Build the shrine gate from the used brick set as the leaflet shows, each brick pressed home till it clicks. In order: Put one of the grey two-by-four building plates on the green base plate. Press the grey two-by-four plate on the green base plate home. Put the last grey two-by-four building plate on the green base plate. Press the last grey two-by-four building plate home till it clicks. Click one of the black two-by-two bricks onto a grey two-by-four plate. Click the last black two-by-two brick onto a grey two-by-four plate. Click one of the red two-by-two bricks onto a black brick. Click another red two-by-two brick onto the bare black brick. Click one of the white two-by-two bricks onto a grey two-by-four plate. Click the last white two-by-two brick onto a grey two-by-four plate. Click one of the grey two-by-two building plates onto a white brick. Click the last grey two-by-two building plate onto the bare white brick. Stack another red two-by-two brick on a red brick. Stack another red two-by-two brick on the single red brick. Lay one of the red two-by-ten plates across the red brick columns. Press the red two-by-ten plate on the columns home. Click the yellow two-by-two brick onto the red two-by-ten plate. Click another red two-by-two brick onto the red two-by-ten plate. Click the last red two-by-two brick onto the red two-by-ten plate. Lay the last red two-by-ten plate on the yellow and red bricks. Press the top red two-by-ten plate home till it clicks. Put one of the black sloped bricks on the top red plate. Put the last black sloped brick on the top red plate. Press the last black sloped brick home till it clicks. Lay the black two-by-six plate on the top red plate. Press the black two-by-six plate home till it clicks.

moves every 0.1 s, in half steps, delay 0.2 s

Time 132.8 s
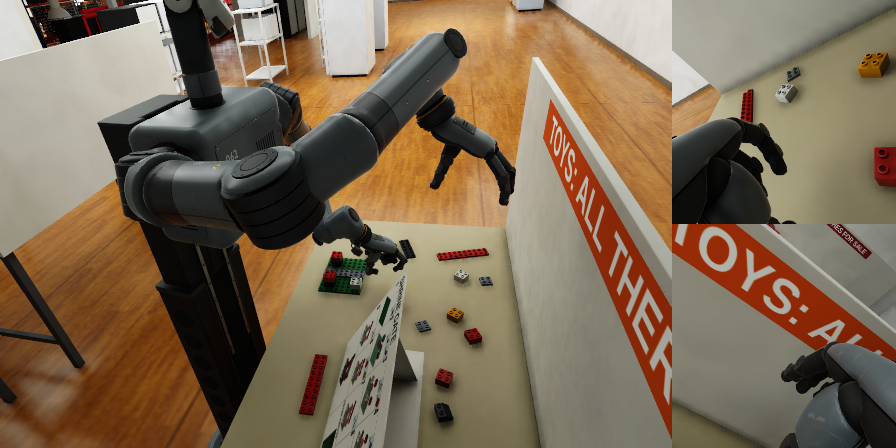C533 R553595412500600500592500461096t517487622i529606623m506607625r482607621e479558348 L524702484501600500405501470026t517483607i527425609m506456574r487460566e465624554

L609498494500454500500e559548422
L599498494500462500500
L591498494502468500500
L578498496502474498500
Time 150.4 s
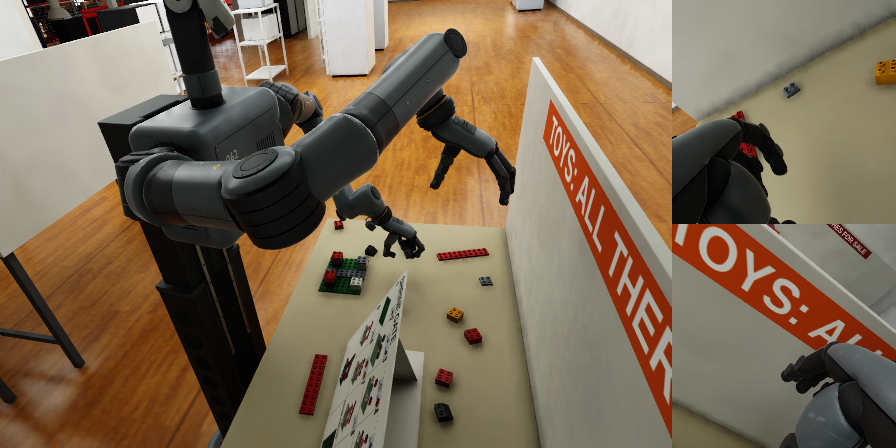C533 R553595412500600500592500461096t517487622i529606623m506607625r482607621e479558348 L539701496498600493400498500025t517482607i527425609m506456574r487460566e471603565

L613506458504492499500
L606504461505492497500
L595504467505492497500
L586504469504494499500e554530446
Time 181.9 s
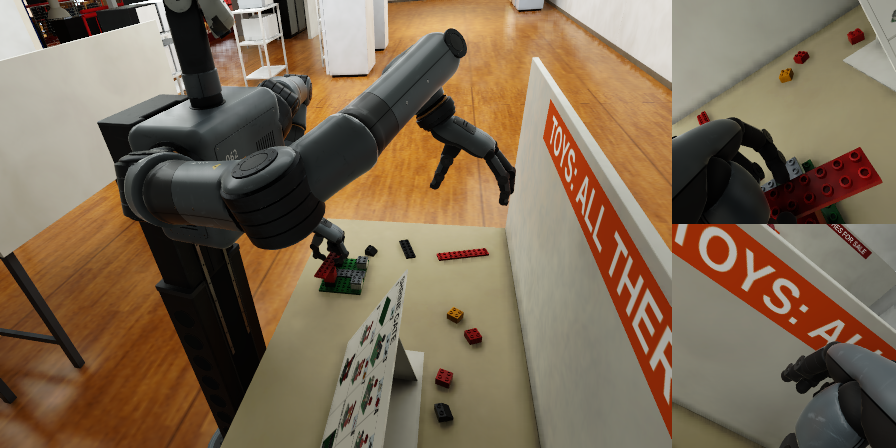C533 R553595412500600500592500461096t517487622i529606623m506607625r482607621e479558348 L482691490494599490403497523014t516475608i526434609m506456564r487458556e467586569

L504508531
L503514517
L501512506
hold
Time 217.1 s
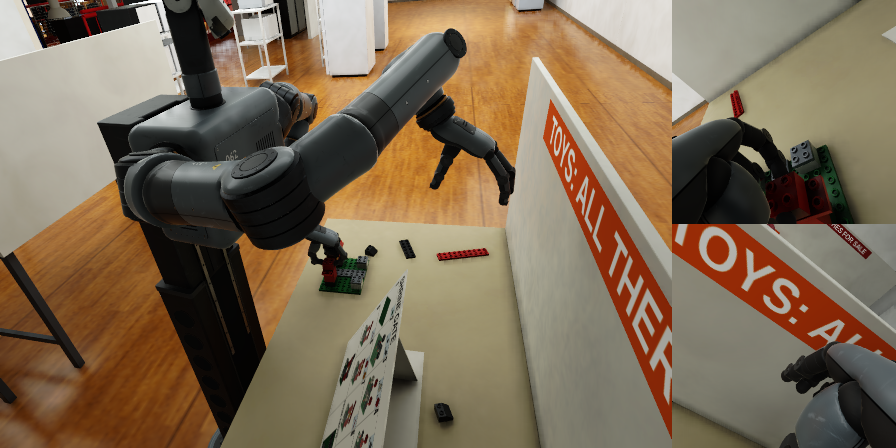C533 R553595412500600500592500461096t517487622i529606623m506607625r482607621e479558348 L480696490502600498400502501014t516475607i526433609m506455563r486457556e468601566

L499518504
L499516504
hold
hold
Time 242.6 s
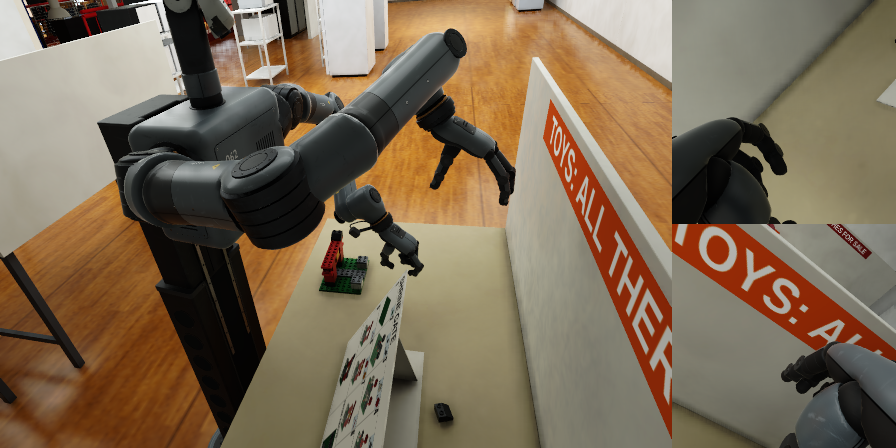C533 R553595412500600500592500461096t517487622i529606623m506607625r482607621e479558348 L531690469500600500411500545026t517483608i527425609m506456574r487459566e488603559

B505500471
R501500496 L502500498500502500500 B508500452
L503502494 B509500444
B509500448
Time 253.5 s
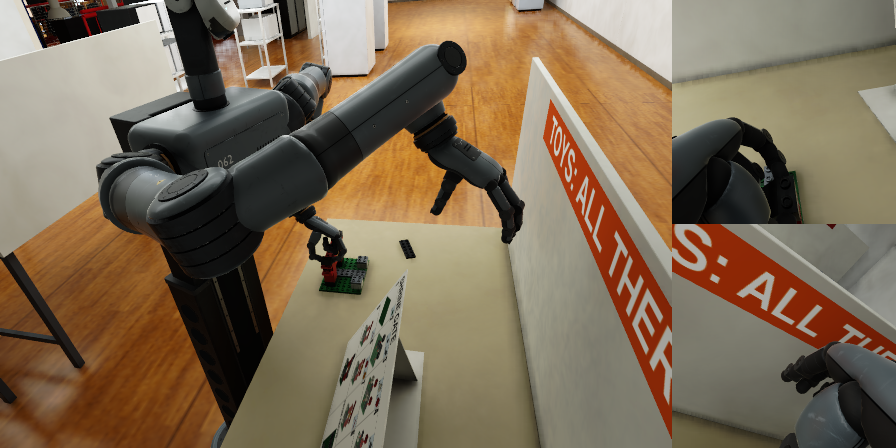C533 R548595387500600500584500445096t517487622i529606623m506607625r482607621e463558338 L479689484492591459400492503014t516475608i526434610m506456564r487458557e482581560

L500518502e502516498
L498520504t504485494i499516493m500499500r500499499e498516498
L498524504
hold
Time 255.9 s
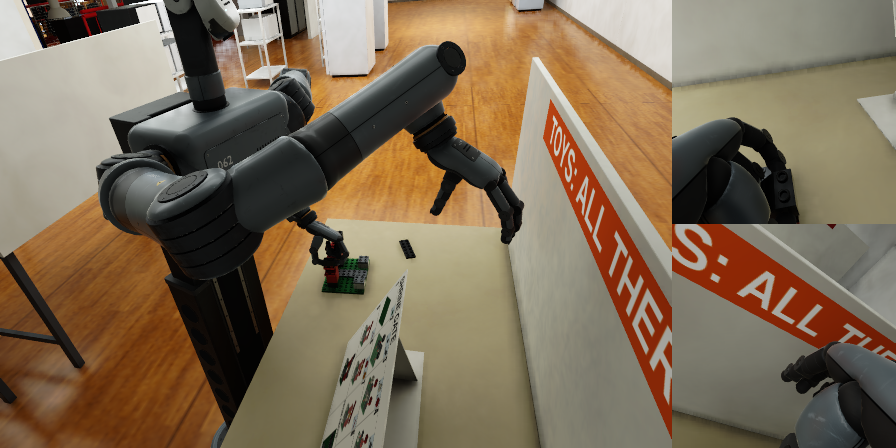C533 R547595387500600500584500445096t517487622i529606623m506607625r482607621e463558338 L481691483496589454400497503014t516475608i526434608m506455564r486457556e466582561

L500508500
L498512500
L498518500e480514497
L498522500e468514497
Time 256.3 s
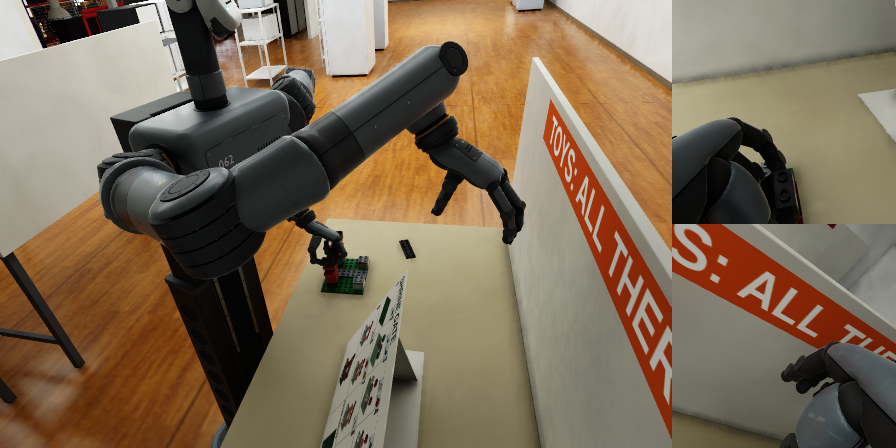C533 R548595387500600500584500445096t517487622i529606623m506607625r482607621e463558338 L480692484495589455400496502014t516475608i526434608m506455564r486457556e469582561

L496526500e466516497
L496528500e476518497
hold
hold
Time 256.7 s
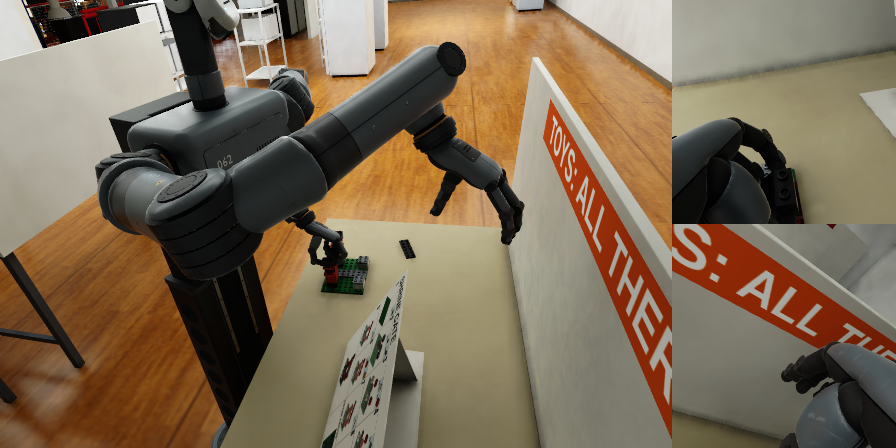C533 R547595387500600500584500445096t517487622i529606623m506607625r482607621e463558338 L480692484497590457400497502014t517475607i526434608m506455564r486458555e464582561

L496526500
L496518500498500504500e508516498
L498510502500500504500e518508500
L498502502500500504500e522502501
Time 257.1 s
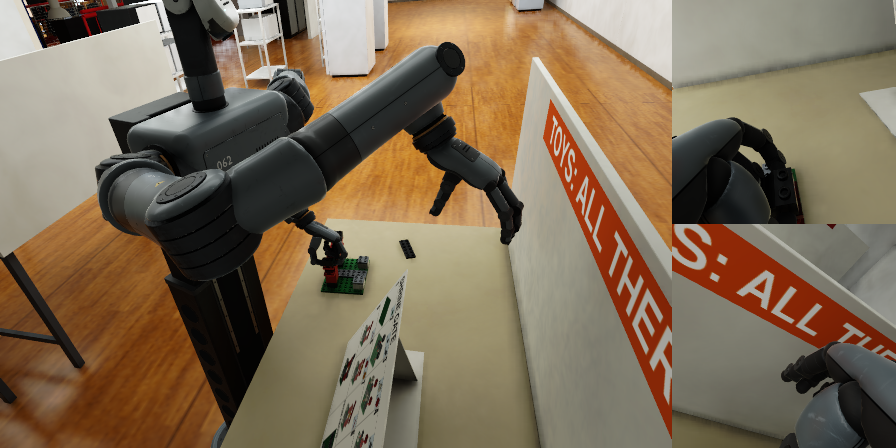C533 R547595387500600500584500445096t517487622i529606623m506607625r482607621e463558338 L480692484497590457400498502014t517475607i526434608m506455563r486458555e462582561

L500496500502502502500e524496503
L500494500e518494502
L500494498e516498500
R500500500 L500496498e512502498
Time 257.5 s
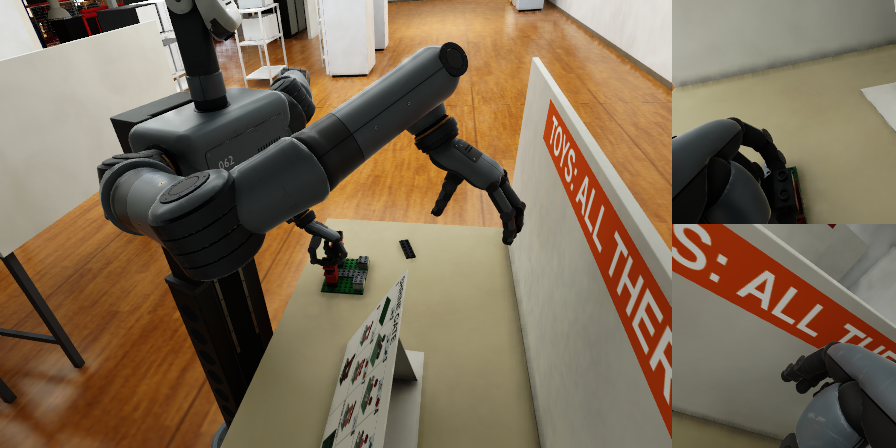C533 R548595387500600500584500445096t517487622i529606623m506607625r482607621e463558338 L480692484495592460400496503014t517475608i526434608m506455564r486457556e466582561

Le508500500
hold
hold
R498500500 L502502498504498500500e498508498
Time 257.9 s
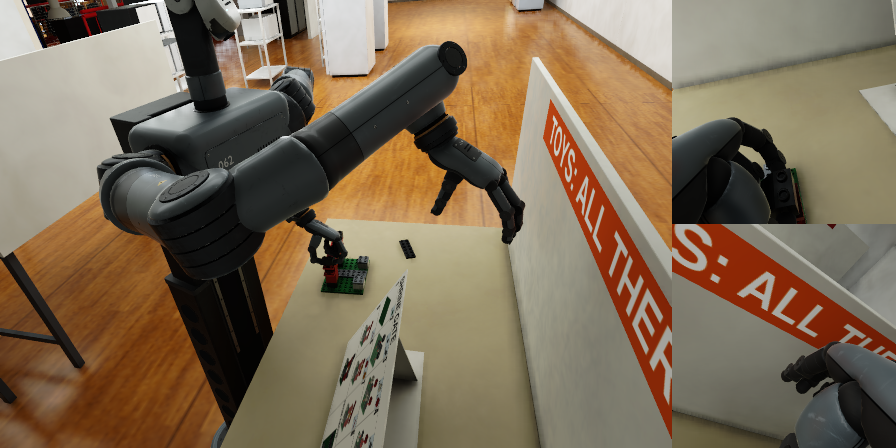C533 R548595387500600500584500445096t517487622i529606623m506607625r482607621e463558338 L480691484495591460400496503014t517475608i526434608m506455564r486457556e469582561

L502504496508496498500e496512500
L502504496506496500500
L500504498e508512496
L500508500e516508500
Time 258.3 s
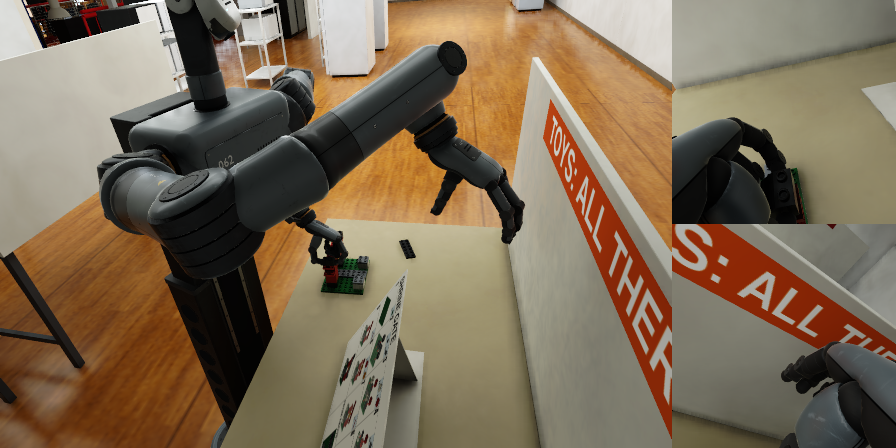C533 R548595387500600500584500445096t517487622i529606623m506607625r482607621e463558338 L480692484496592462400496502014t517475608i526434608m506455564r486457556e468583561

L500510502e514510498
L500514502e508516496
L500518502e510520496
L502524502e508520498
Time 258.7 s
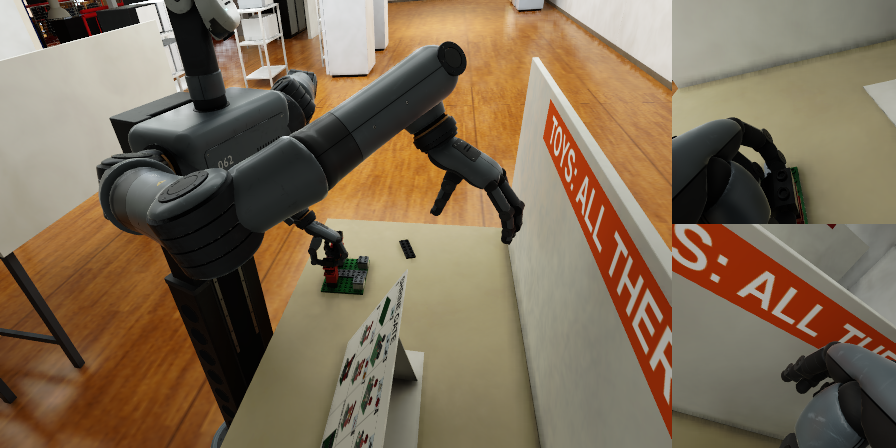C533 R547595387500600500584500445096t517487622i529606623m506607625r482607621e463558338 L480692483496593463400496501014t517475607i526434608m506455564r486457556e471584561

L502528502e504524496
Le498520498
L502526504502500500500
hold
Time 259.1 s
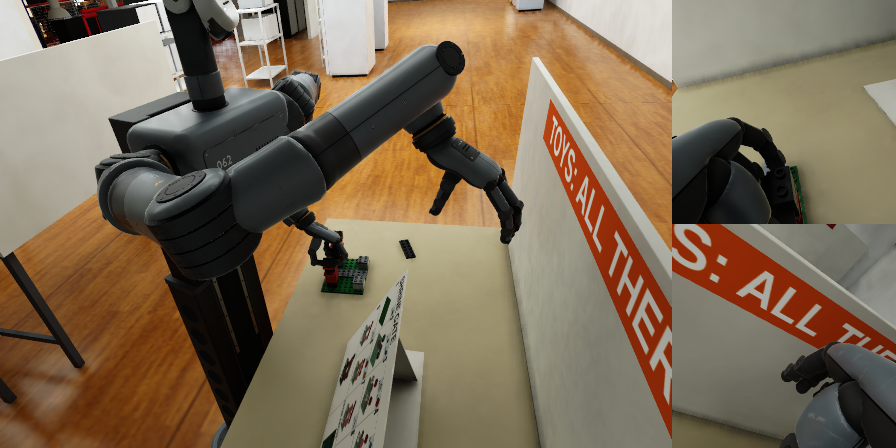C533 R547595387500600500584499445096t517487622i529606623m506607625r482607621e463558338 L480693483496593462400496501013t518474605i526434607m506455564r486457556e474586561

hold
L502518504e502514498
L500510502e508510498
L500504502e512508496
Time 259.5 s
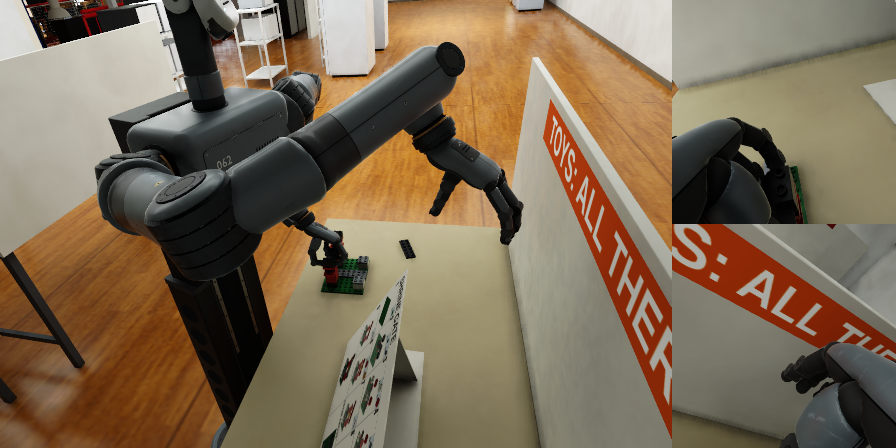C533 R547595387500600500584500445096t517487622i529606623m506607625r482607621e463558338 L480693483497593463400497501013t518474605i526434607m506455564r486457556e474586561

L500498502500500500500e514500498
L498496502e512500498
R500500500 L498496500e512500498
L500496500e508500498
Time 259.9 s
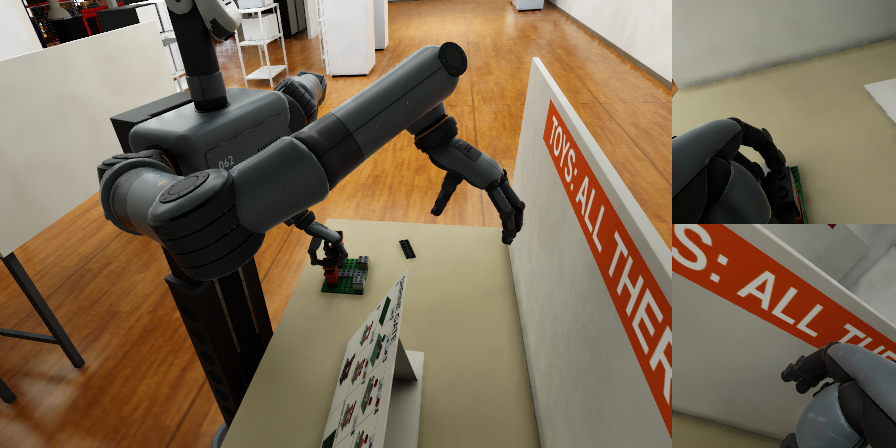C533 R548595387500600500584500445096t517487622i529606623m506607625r482607621e463558338 L480692483496593463400496501013t518474607i526433608m506455564r486457556e477586561

Le504500498
hold
hold
L500502500498500498500
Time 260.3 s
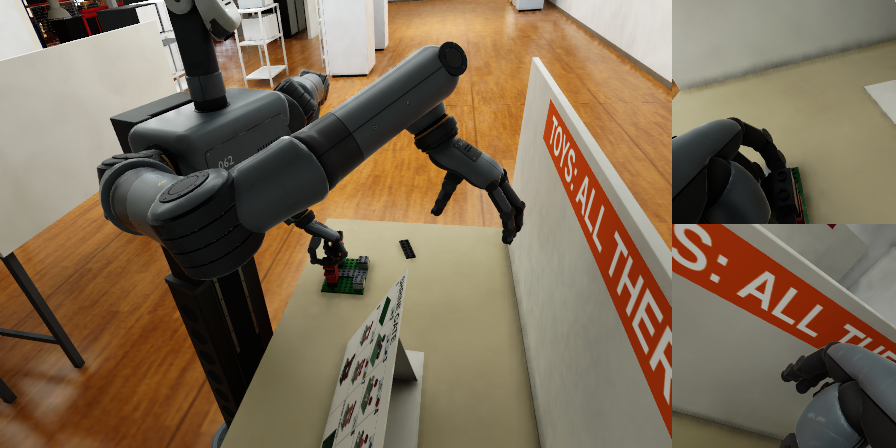C533 R548595387500600500584500445096t517487622i529606623m506607625r482607621e463558338 L480691484497593463400497501014t517474607i526434608m506455564r486457556e479586560

L502504498
L502504498
L502504500
L502506500
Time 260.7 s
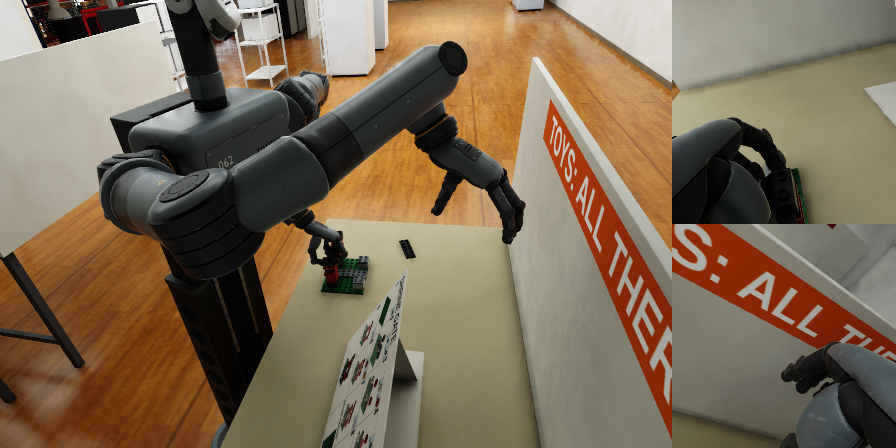C533 R548595387500600500584500445096t517487622i529606623m506607625r482607621e463558338 L480692483498593463400498501014t517474607i526434608m506455564r486457556e479586560

L502510500
L500514502
L500520502
L502524502
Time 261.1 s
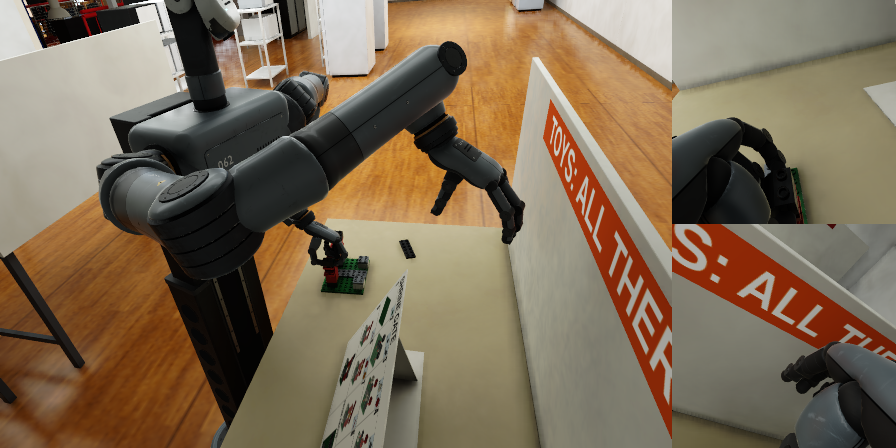C533 R548595387500600500584500445096t517487622i529606623m506607625r482607621e463558338 L480692483497593463400497501013t517474606i526434608m506455564r486457556e479586560

L502528502
hold
hold
hold
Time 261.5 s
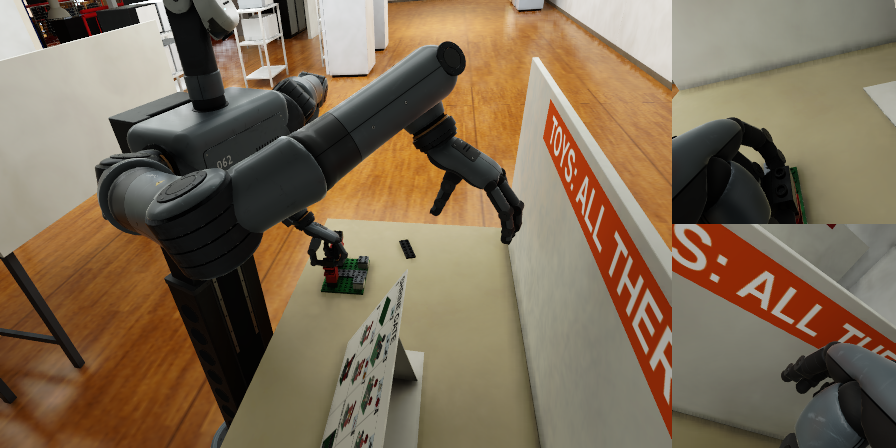C533 R547595387500600500584499445096t517487622i529606623m506607625r482607621e463558338 L480693483498593462400498501013t518474605i526433607m506455564r486457556e478587560

L502520502
L500512502
L500504502500500500500
L500498500
L500496500
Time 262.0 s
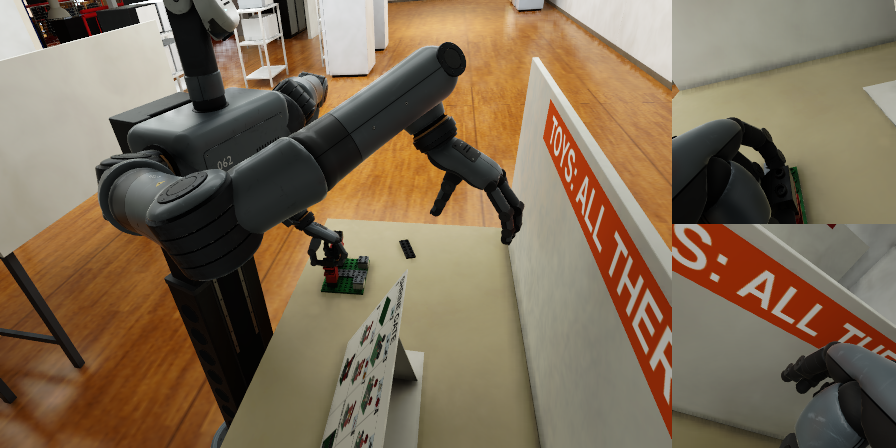C533 R547595387500600500584500445096t517487622i529606623m506607625r482607621e463558338 L480693483498593463400498501013t518474605i526433607m506455564r486457556e478587560

L498496500
hold
hold
hold
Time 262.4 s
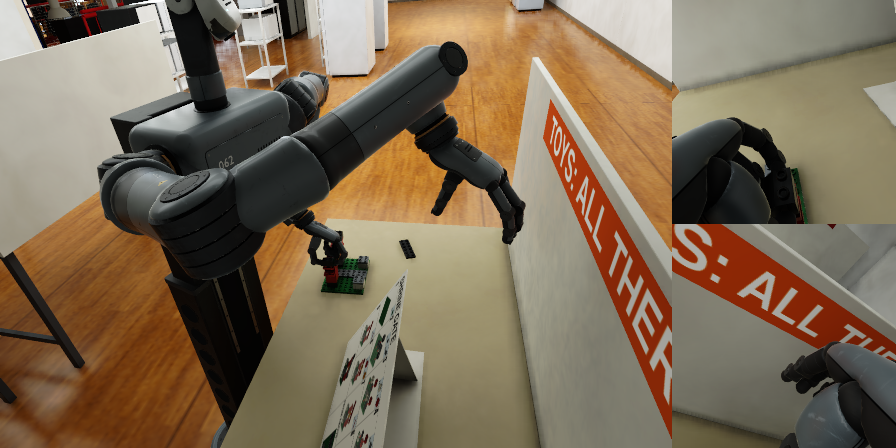C533 R548595387500600500584500445096t517487622i529606623m506607625r482607621e463558338 L480692483498593463400498501013t517474607i526434609m506455564r486457556e478586560

L504500500
L504502500
hold
L500504500500498500500
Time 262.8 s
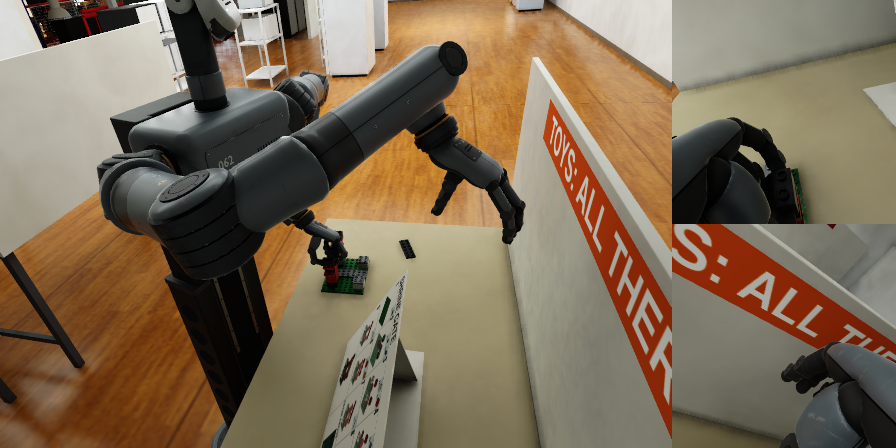C533 R548595387500600500584500445096t517487622i529606623m506607625r482607621e463558338 L480692483498593462400498501014t517474607i526434608m506455564r486457556e478586560

L502506500
L502510500500500500500
L500514500
L502518502
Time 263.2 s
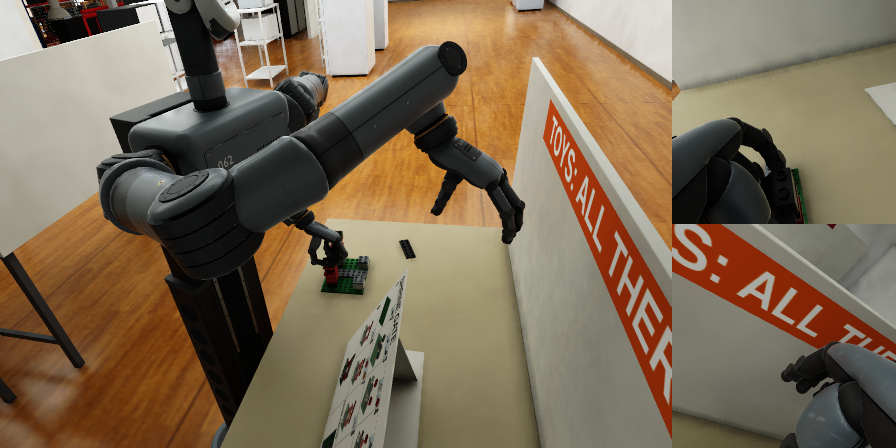C533 R548595387500600500584500445096t517487622i529606623m506607625r482607621e463558338 L480692483498593462400498500013t517474607i526434609m506455564r486457556e478586560

L502524502
L502528502
hold
L502526504
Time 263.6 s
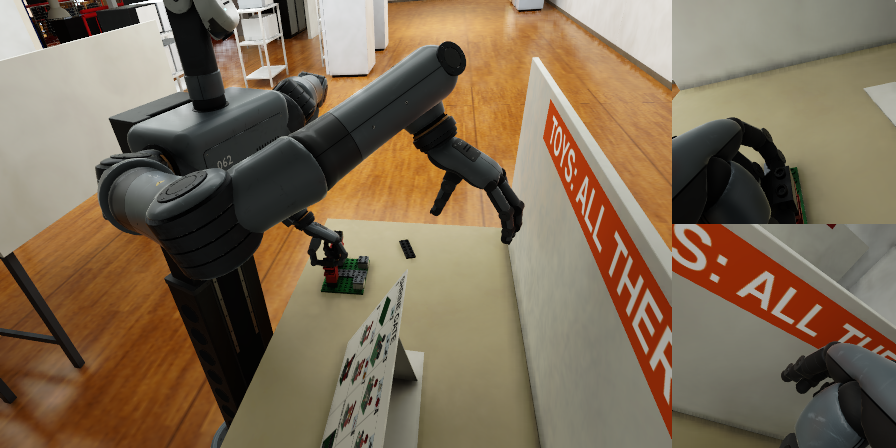C533 R547595387500600500584500445096t517487622i529606623m506607625r482607621e463558338 L480693483498592462400498501013t518474605i526433607m506455564r486457556e478587560

hold
hold
L502518502
L502512502
L500504502
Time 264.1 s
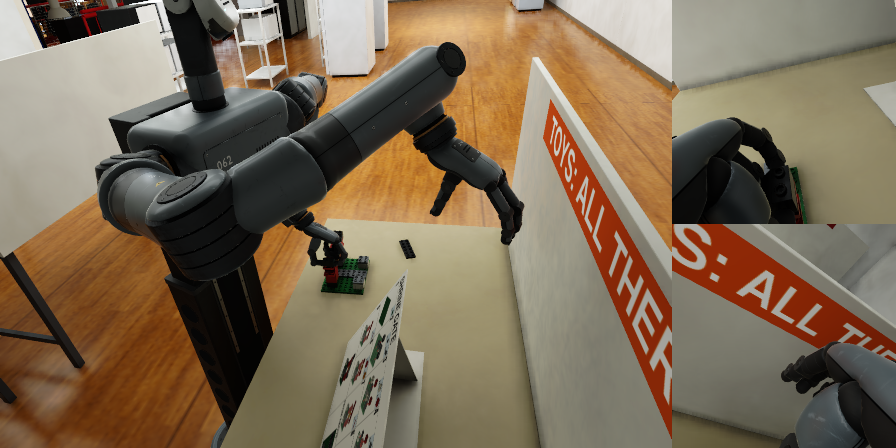C533 R547595387500600500584500445096t517487622i529606623m506607625r482607621e463558338 L480693483498593462400498501013t518474604i526433607m506455564r486457556e478587560

L500498500
L500496500500500498500
L500496500
hold
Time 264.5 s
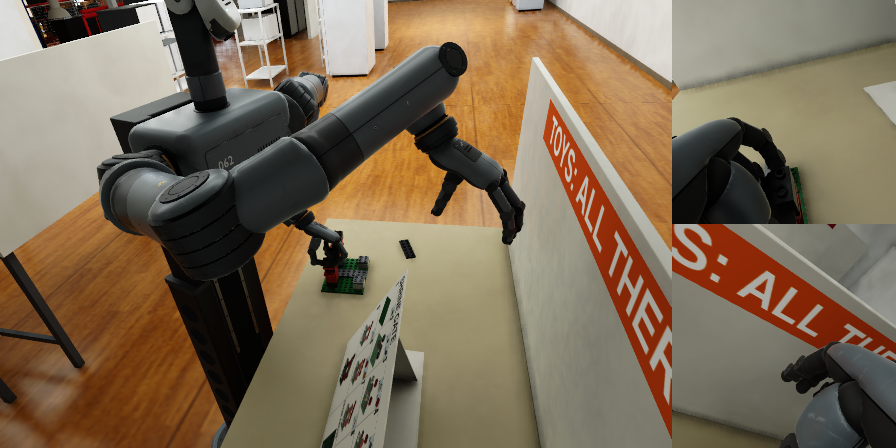C533 R548595387500600500584500445096t517487622i529606623m506607625r482607621e463558338 L480692483498593463400498501013t518474606i526433609m506455564r486457556e478587560

hold
hold
L500500498500500502500
L502500498
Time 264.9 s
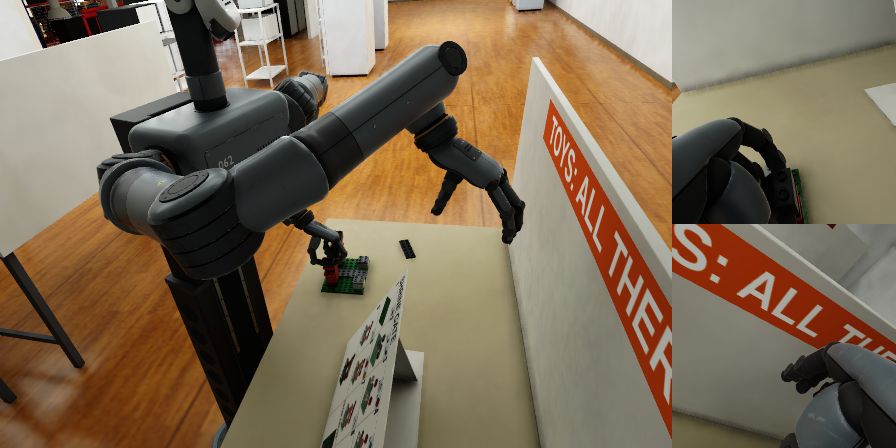C533 R548595387500600500584500445096t517487622i529606623m506607625r482607621e463558338 L480692483499593463400499501014t517474607i526434609m506455564r486457556e478586560

L502502500
L502504500
L500506500
L500510500
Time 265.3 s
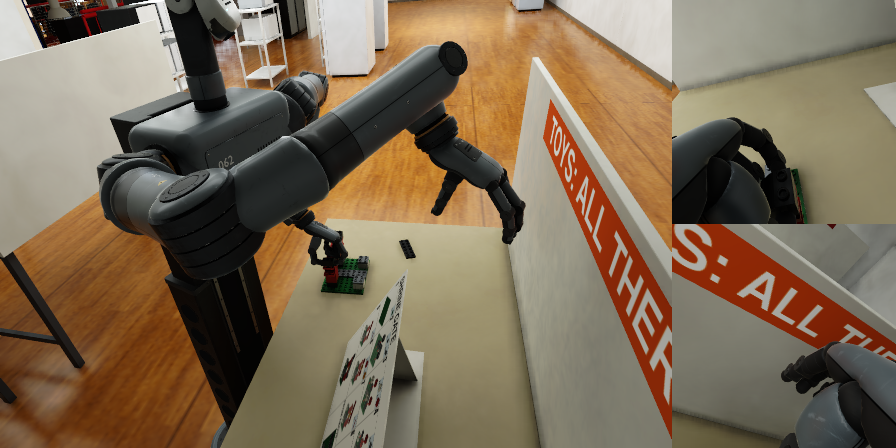C533 R548595387500600500584500445096t517487622i529606623m506607625r482607621e463558338 L480692483498593462400498501013t517474607i526434609m506455564r486457556e478586560

L500514502
L500518502
L500522502
L500526502
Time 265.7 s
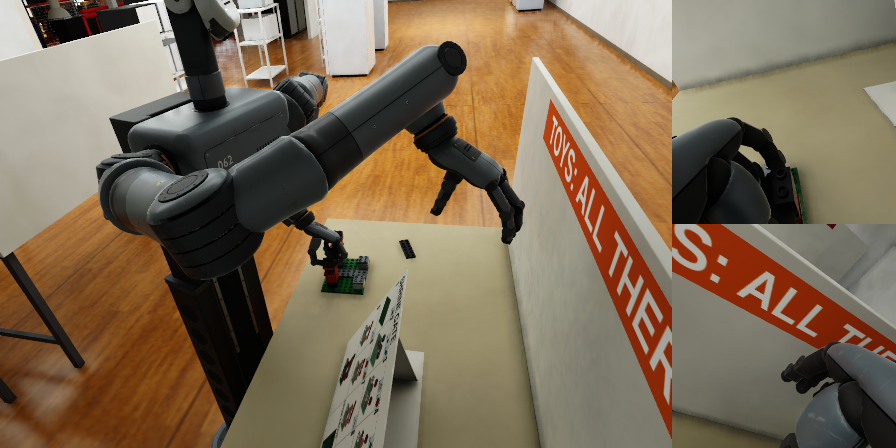C533 R547595387500600500584500445096t517487622i529606623m506607625r482607621e463558338 L480692483498593462400498501013t518474606i526433608m506455564r486457556e478587560

L502526504
hold
L502526502
hold
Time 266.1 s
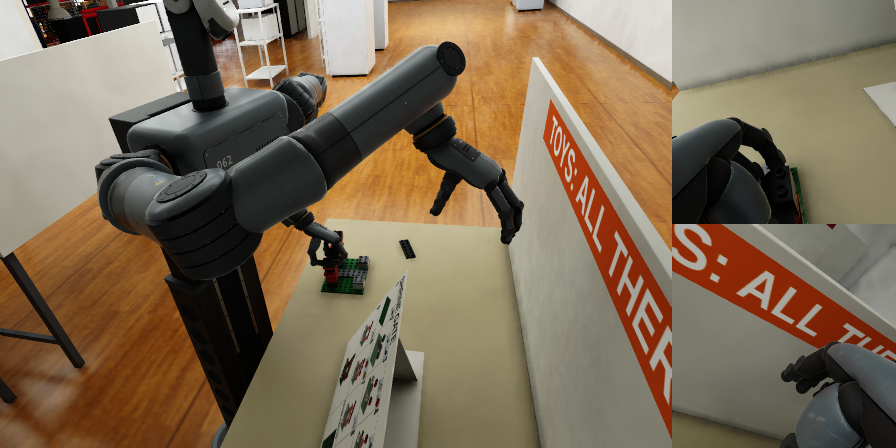C533 R547595387500600500584499445096t517487622i529606623m506607625r482607621e463558338 L480693483498593462400498501013t518474605i526433607m506455564r486457556e478587560

R504500502
L502518502
L500510502
L500504500
L500498500
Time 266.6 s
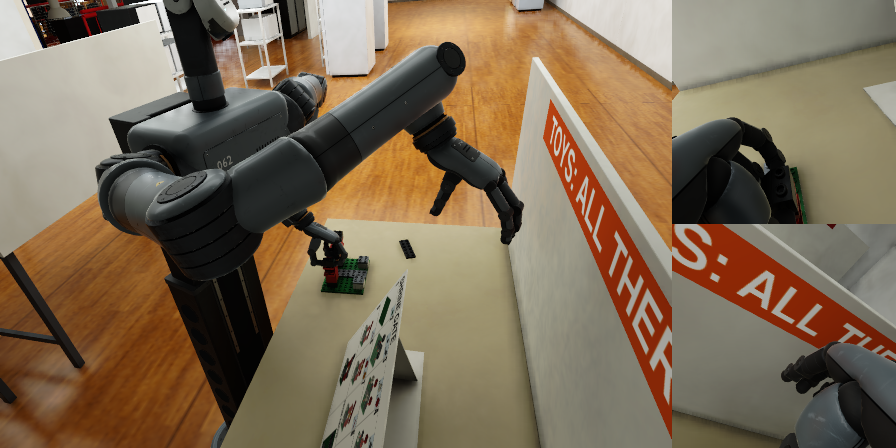C533 R547595387500600500584500445096t517487622i529606623m506607625r482607621e463558338 L480693483498593462400498501013t518474605i526433607m506455564r486457556e478587560

L500496500500500498500
L500496500
hold
hold
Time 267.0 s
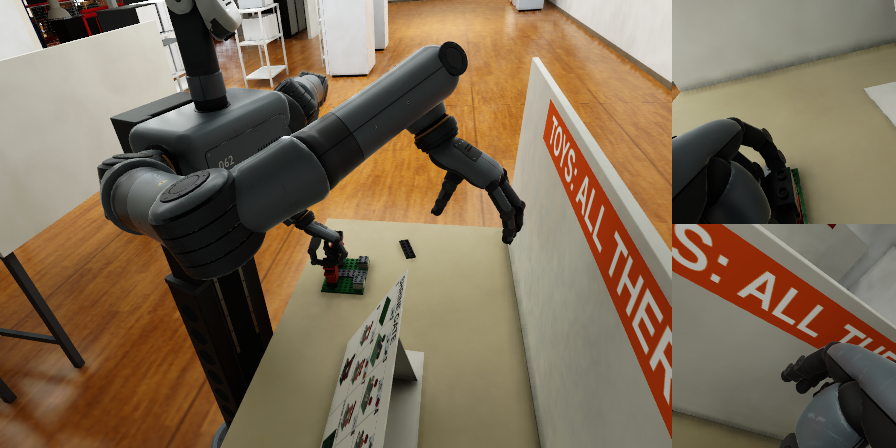C533 R548595387500600500584500445096t517487622i529606623m506607625r482607621e463558338 L480692483498593463400499501013t517474607i526433609m506455564r486457556e478586560

L500500500
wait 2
L500500500500500502500
L502502500
L504502500500498502500
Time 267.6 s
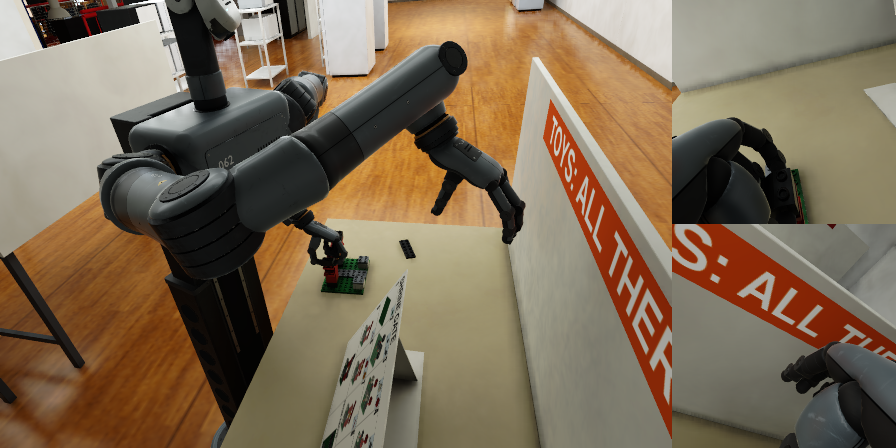C533 R548595387500600500584500445096t517487622i529606623m506607625r482607621e463558338 L480692483498593463400499501014t517474607i526434609m506455564r486457556e478586560

L502504500
L500506500
L500510500
L500514500
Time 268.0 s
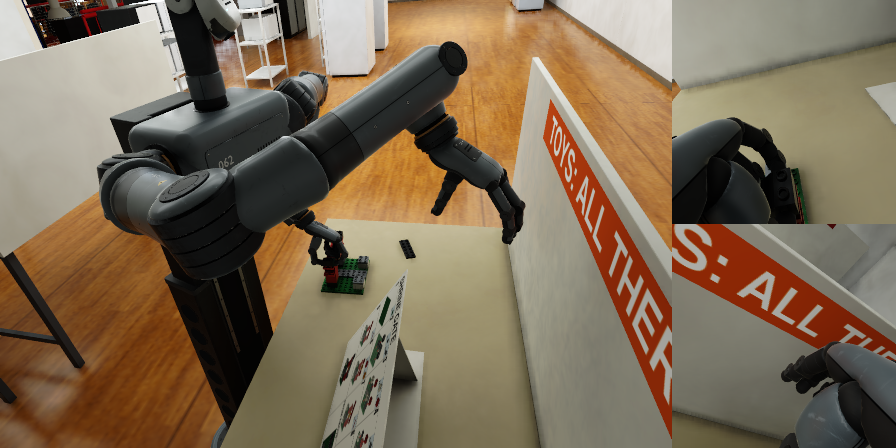C533 R548595387500600500584500445096t517487622i529606623m506607625r482607621e463558338 L480692483497593463400497500013t517474607i526434609m506455564r486457556e478586560

L500518502
L500522502
L500526502
hold
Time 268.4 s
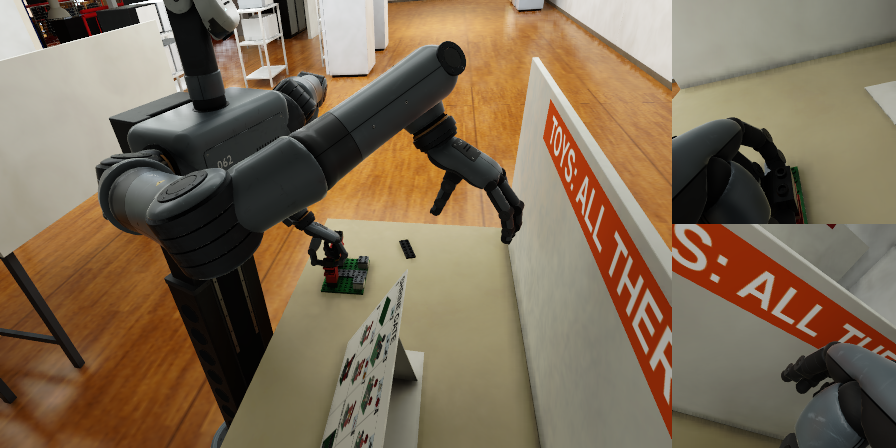C533 R547595387500600500584500445096t517487622i529606623m506607625r482607621e463558338 L480693483498593462400497500013t518474605i526433609m506455564r486457556e478587560

hold
L500518502
L500510502
L500504502
L500498500
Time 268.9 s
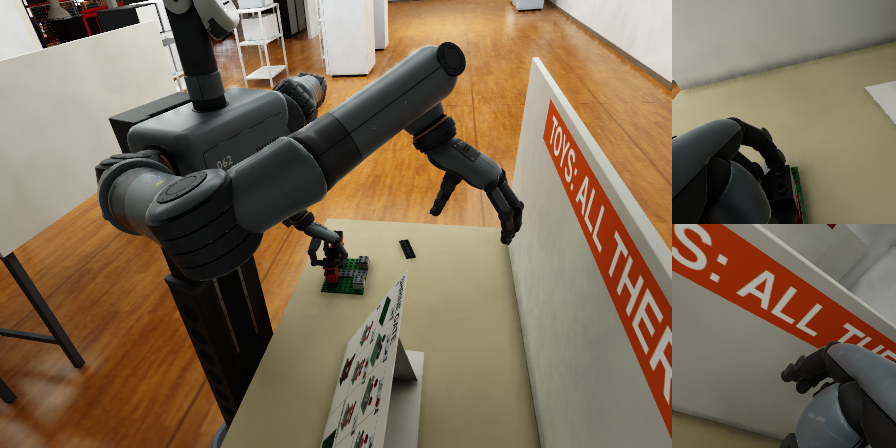C533 R547595387500600500584500445096t517487622i529606623m506607625r482607621e463558338 L480693483498593463400498500013t518473604i526433608m506455564r486457556e477587560

L500494500
L500494500
hold
R500500500
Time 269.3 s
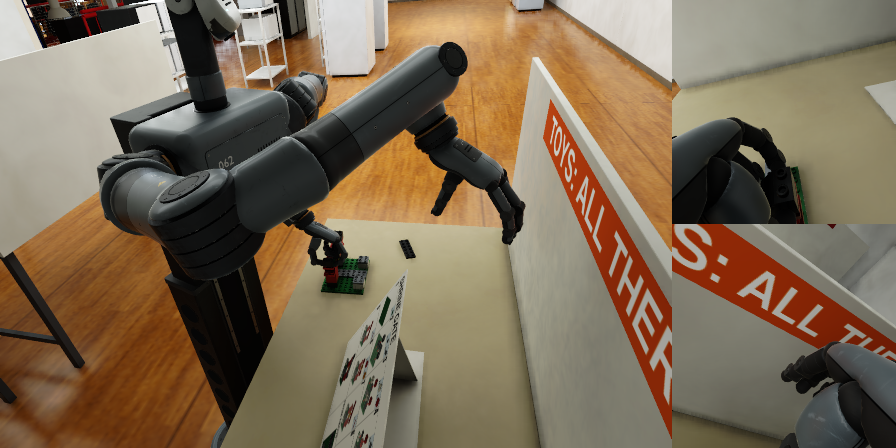C533 R548595387500600500584500445096t517487622i529606623m506607625r482607621e463558338 L480692483497593463400497500013t517474607i526433609m506455564r486457556e478586560

hold
L500500500
L500500500500500498500
Lt503486494
L502502500498500496500
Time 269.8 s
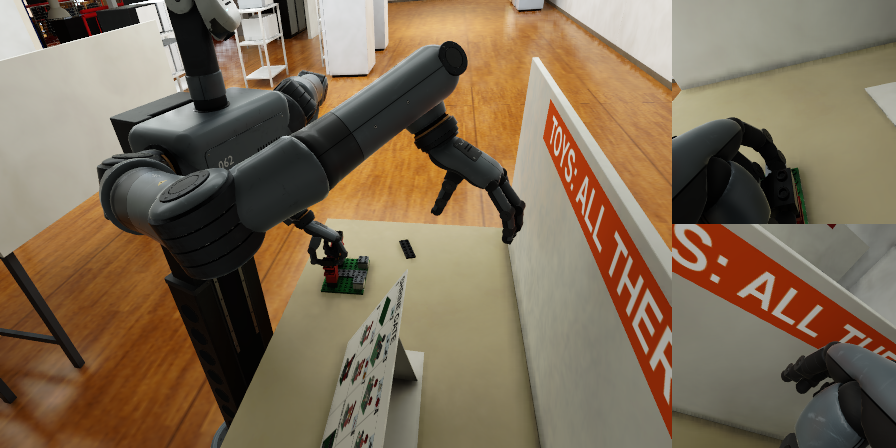C533 R548595387500600500584500445096t517487622i529606623m506607625r482607621e463558338 L480691483497593463400497500013t517474607i526434609m506455564r486457556e478586560

L502504500
L502504498
L500506498
L500508500
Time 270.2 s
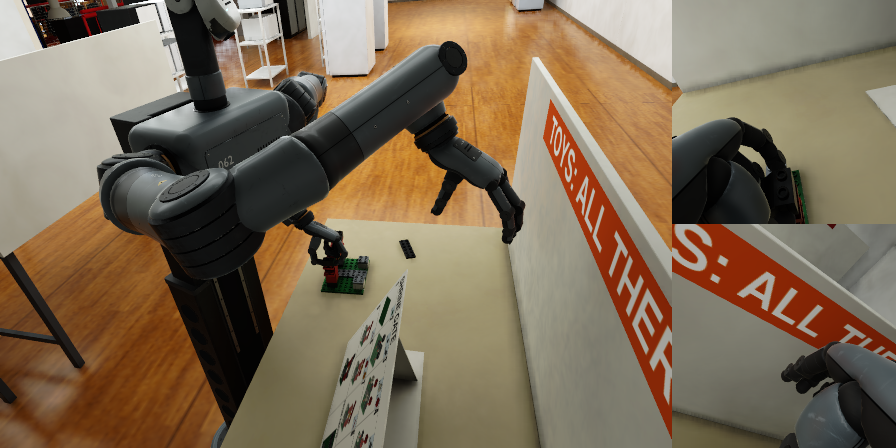C533 R548595387500600500584500445096t517487622i529606623m506607625r482607621e463558338 L481692483500592462400500500013t517474607i526434609m506455564r486457556e477587560

L500514502
L500518502
L500522504
R502502500 L502526504t501488499
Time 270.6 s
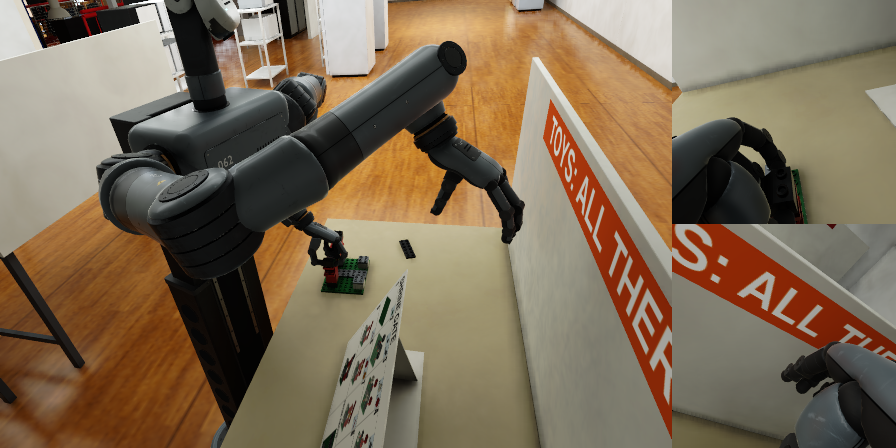C533 R547595387500600500584500445096t517487622i529606623m506607625r482607621e463558338 L480692483500592462400500500013t517473605i526433609m506455564r486457556e477587560

hold
hold
hold
L502530504
